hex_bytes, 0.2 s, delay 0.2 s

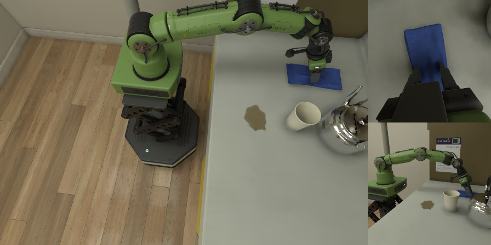R 534 685 494, 44 90 -6, -16 1 -99, 49. Camera 706, 0 93 38, 100 0 0

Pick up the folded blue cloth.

7F07FE7F581881580B94F
